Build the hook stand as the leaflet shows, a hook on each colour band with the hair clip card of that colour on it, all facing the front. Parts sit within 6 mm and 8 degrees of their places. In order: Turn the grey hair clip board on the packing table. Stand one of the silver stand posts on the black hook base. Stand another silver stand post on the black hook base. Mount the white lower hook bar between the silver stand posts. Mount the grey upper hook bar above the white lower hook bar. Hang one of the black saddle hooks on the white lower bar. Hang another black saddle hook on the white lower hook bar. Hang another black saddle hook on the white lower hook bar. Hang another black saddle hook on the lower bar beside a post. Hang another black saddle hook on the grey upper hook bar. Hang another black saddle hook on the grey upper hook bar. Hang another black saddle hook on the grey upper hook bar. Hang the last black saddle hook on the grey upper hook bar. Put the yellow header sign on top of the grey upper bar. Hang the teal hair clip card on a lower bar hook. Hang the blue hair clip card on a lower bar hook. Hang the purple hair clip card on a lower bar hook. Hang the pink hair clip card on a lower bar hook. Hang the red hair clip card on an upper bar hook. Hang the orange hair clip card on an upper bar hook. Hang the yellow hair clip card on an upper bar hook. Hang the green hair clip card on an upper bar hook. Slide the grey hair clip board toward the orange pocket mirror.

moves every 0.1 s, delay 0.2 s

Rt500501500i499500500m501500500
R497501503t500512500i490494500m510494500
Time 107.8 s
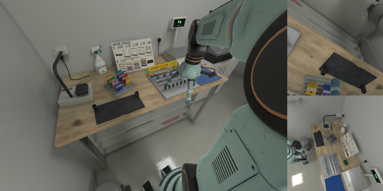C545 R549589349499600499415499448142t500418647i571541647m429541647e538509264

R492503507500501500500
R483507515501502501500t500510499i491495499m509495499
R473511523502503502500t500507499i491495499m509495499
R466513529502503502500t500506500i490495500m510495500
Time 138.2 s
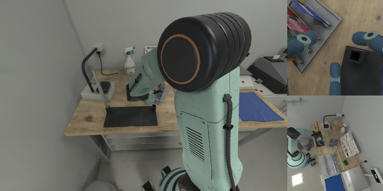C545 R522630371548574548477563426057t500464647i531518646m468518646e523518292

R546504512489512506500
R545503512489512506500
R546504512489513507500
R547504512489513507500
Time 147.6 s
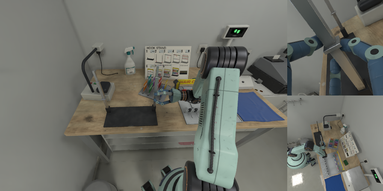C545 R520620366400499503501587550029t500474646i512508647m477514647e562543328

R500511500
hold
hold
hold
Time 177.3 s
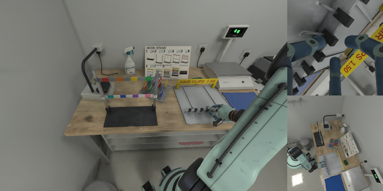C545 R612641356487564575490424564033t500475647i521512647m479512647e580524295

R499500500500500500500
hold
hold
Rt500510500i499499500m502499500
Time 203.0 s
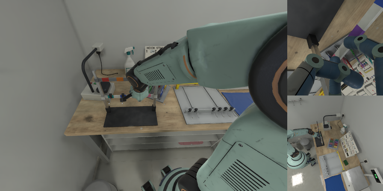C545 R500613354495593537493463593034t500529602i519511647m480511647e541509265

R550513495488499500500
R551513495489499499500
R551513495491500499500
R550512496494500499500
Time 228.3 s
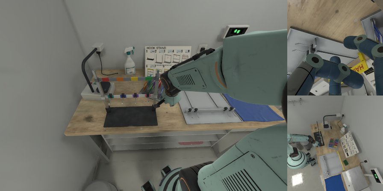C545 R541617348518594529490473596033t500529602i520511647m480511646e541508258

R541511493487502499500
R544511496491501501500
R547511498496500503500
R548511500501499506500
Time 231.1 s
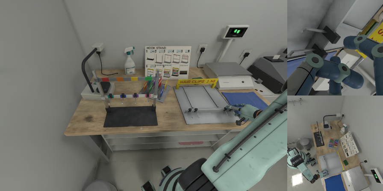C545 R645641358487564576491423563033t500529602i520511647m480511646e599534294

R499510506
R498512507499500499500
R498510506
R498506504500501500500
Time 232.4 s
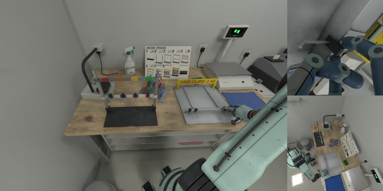C545 R644646361488564576491423564029t500529602i517510648m483510647e600537297

Ri495497499m504498500
Ri495497499m505498499
Rm506498499
Ri494497498m507498498
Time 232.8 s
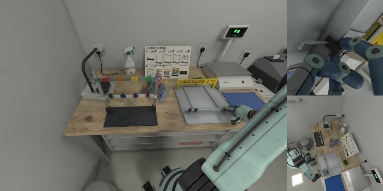C545 R644646361488564576491423564026t500529602i514508648m485508648e600537297

Ri492497497m508498497
Rm508498497
Ri492498497
hold
R500497500
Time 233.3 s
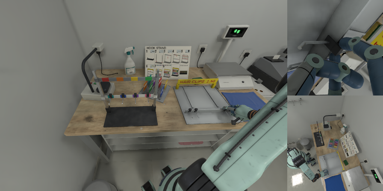C545 R644646361488564576491423563025t500529602i514508648m486508649e600537297

R500492500
R500485500
R499479500
R492475501498499499500
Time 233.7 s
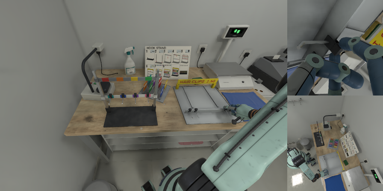C545 R644643361488564576491423564024t500529602i514507648m486507648e598535296

R483473501497499499500
R471471502495499498500
R461471502493499498500
R456470502492499498500
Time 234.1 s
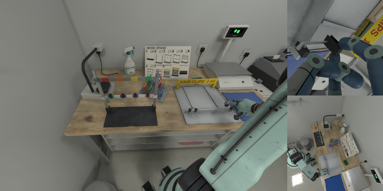C545 R639633362488567573489426566024t500529602i514507648m486507648e591529294

R454470502492499498500
R455470502492499497500
R455470502491499497500
R455470502491499498500
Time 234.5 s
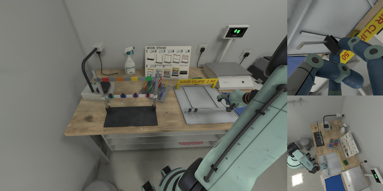C545 R619620362490575565486434574024t500529602i514507648m486507648e570518289

R455471502492499498500
R456471502492498498500
R456471502492498498500
R455470502492499498500
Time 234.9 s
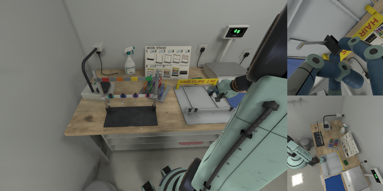C545 R597605363493584554482446582024t500529602i514507648m486507648e546510276

R455470502491499498500
R455471502491499498500
R456471502492499498500
R455470502492499498500
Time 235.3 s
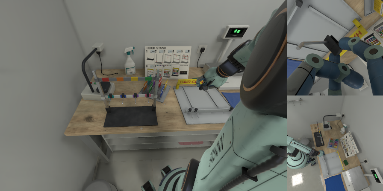C545 R580594363496590544478456587024t500529602i514507648m486507648e538509267

R454470502492499498500
R455471502492499499500
R455471503491499499500
R455471503491499498500
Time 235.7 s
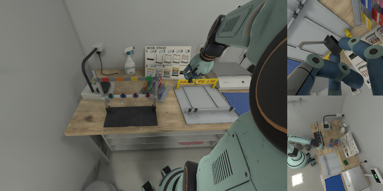C545 R560581364500594533476468591024t500529602i514507648m486507648e536509260

R455472503492499498500
R453474502493499499500
R453478501494499500500
R453484501498499501500
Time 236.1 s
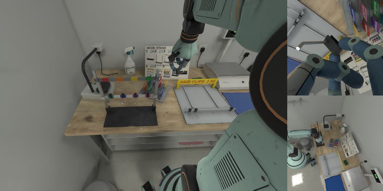C545 R537567364504598520473481595024t500529602i514507648m486507648e539509264

R452490500501500502500
R450496499505500503500
R449502498508500505500
R448507497511501506500
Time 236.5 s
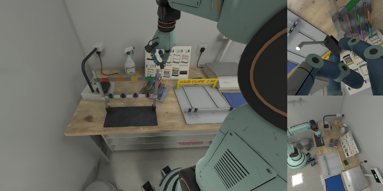C545 R519561364504598520473481595024t500529602i514507648m486507648e539509267

R448511497514501506500
R447512496514501506500
R447512496514501506500
R447513498514501506500
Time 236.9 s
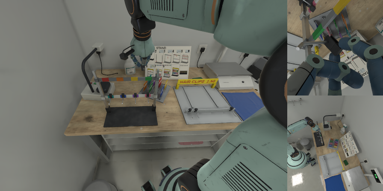C545 R496564363498593538477463590024t500529602i514507648m486507648e541509264

R447513497514501507500
R448513497514501506500
R448513497514501506500
R453512497513500506500
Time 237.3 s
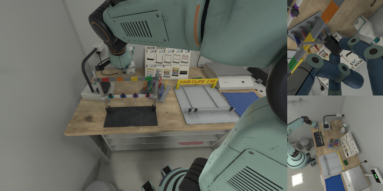C545 R473569362493582557483443580024t500529602i514507648m486507648e541509266

R461511497511500504500
R472508498508500503500
R483505499504500503500
R493502499
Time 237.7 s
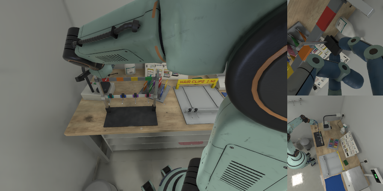C545 R454573361489570571487428569024t500529602i514507648m486507648e534510271

R498501500
hold
hold
hold
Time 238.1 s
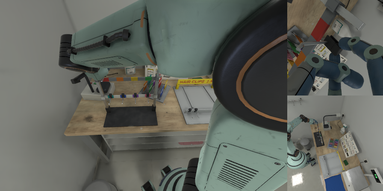C545 R451574361488568572489427567024t500529602i514507648m486507648e532511273

hold
R501500500
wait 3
R500501500501500500500
R500502500501501500500
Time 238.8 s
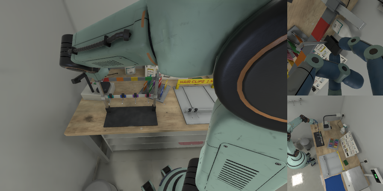C545 R451574361488568572489427567024t500529602i514507648m486507648e532511273

R499503500500502500500
R499504500500503500500
R499506500501503500500
R499508499
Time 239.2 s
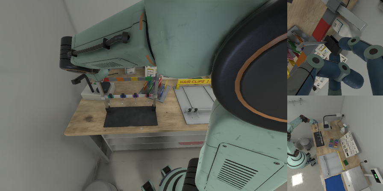C545 R451575361489568573490426567024t500529602i514507648m486507648e531511273

R500511499
R500512500
R500510500
R500507500
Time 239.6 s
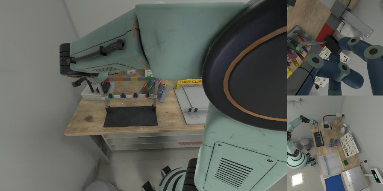C545 R451578361491567574492426566024t500529602i514507648m486507648e530511274

hold
hold
hold
hold
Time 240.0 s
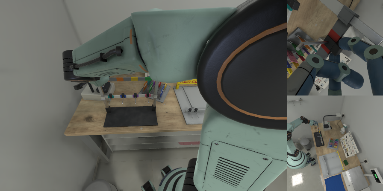C545 R451581361491567574492426566024t500529602i514507648m486507648e529512274

hold
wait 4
Ri503502500m497502500
hold
Rm497502500
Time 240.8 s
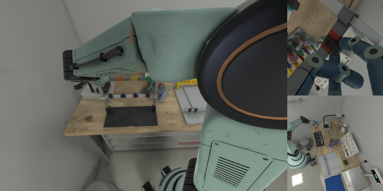C545 R451581361491567574492426566024t500529602i514507648m486507648e529512274

Ri503502500m497502500
hold
Ri503502499m497502499
Ri503502499
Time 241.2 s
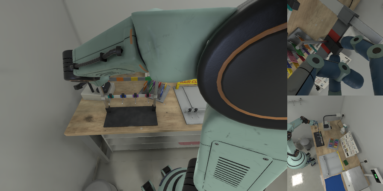C545 R451581361491567574492426566030t500529602i517509648m482510648e529512274

Ri502502499
Ri501501499m500501499
hold
hold
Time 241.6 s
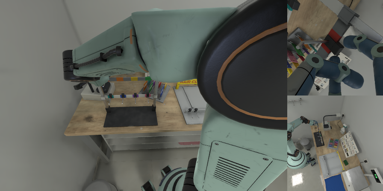C545 R451581361491567574492426566033t500529602i520511647m480511647e529512274

R500497498
R500494495
R502490491
R505489489499500500500
R514494489495499500500
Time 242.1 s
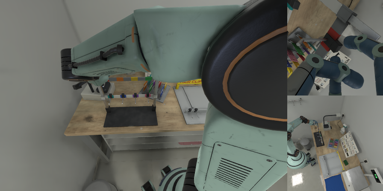C545 R451579359491567574492426566034t500529602i520511647m481511647e530511274

R524503491492498499500
R535512493489496498500
R542520495486495498500
R545523495484495498500
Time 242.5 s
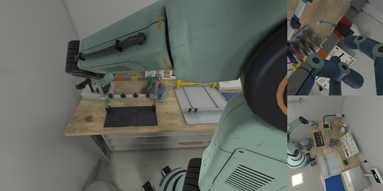C545 R459579355489573568489432572034t500529602i520511647m481511647e537510270

R546524495484495498500
R546524496484495498500
R545523496484495498500
R545523495485495497500
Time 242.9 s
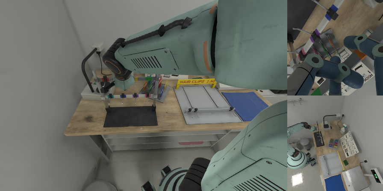C545 R479589352487587548482450585034t500529602i520511647m480512647e545508263

R546524495486495497500
R545524497488496498500
R545523499491498498500
R546524500494500498500
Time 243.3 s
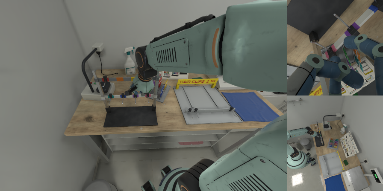C545 R499600350486595527475470592034t500529602i520511647m480512647e544508259

R546524501
R547523502502503499500
R546522503505505498500
R547522504506505498500
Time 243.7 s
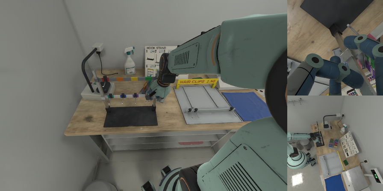C545 R519610350486597521474476594034t500529602i520511647m480512647e541508260

R547523504507505499500
R547523505507505499500
R548523505507506498500
R547523505507506498500
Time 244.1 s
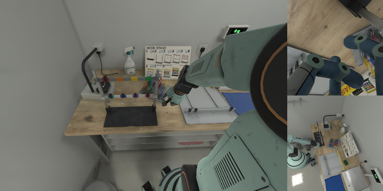C545 R540620352488595530482468593034t500529602i520511647m480512647e539509262

R547523505507506499500
R547524505508506499500
R547523504507505499500
R542520503506505498500
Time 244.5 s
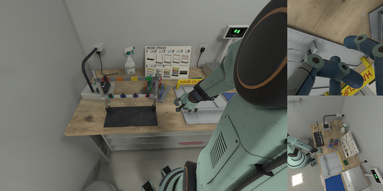C545 R561630354492591541490458590034t500529602i520511647m480512647e540510272

R535517504506504498500
R523512503504503499500
R514507502502502499500
R506503501501501499500
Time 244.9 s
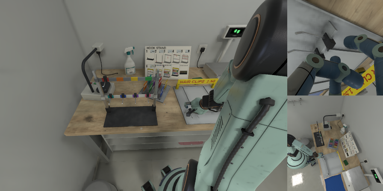C545 R578638356496587549495451587034t500529602i520511647m480511647e547512284

hold
hold
hold
hold
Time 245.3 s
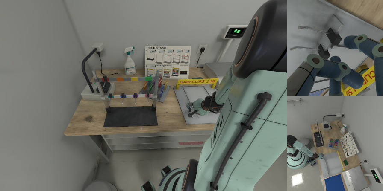C545 R581639356497586550496450586034t500529602i520511647m480512647e550513287

R500503501
R500506502
R500510504
R500513504
R500511504500500501500
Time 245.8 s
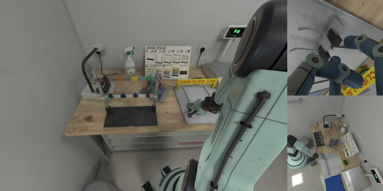C545 R581641357497586550496450586034t500529602i520511647m480512647e551514288

R501508503
hold
hold
hold
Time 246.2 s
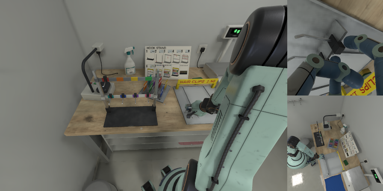C545 R581645358496586550497450586034t500529602i520511647m480512647e553516293

hold
Ri497499501m503498501
hold
hold
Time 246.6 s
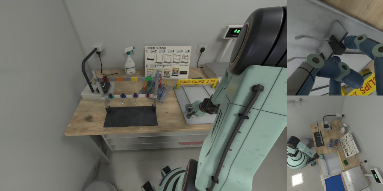C545 R581646358496586550497450586034t500529602i520511647m481511647e554516293

Ri497498500m503498500
Ri497498500m503498500
Rm503497500
Ri497498500
Rm503496499
Ri498497500m503496499
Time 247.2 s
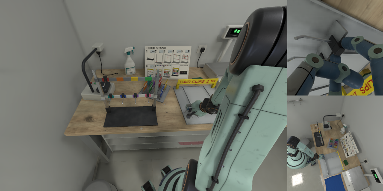C545 R581645358496586550497450586028t500529602i516510648m484510649e554516293

Ri498497500
Ri497496500
hold
hold
Ri498497499
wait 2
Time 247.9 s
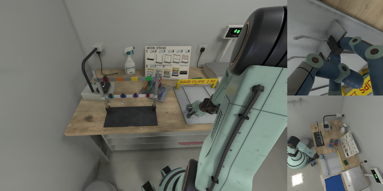C545 R581645358496586551497449586027t500529602i515509649m484509649e554516293

R500501499
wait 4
Ri494497497m506497497
Ri493496497m507496497
hold
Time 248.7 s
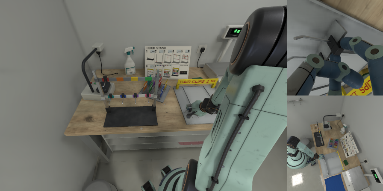C545 R581645358496586550497449586026t500529602i515509649m485509649e553516293

Ri493495497
hold
Ri494495497
hold
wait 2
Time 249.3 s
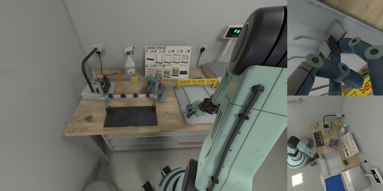C545 R581645358496586550497449586025t500529602i514508648m485509649e553516293

hold
hold
hold
hold
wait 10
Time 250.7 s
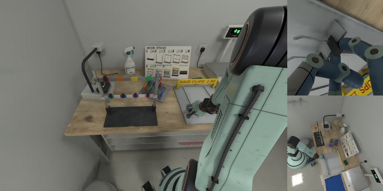C545 R581645358496586550497449586025t500529602i514508648m485509649e553516293

hold
Ri494496497
R500500499
R500497499
R500493499
R500485500
R499478501m506499498
R495473502
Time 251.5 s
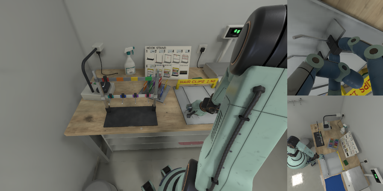C545 R581643358496586550497450586024t500529602i514506648m485507649e551515290

R489470504499500500500
R480465507498499501500
R474461509498499502500
R471460509497499502500
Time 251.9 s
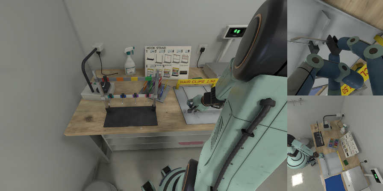C545 R578632359496587550497450587024t500529602i513505647m485507649e546512282

R470459509497499502500
R470458510497499502500
R470459510497498502500
R469459510497498502500
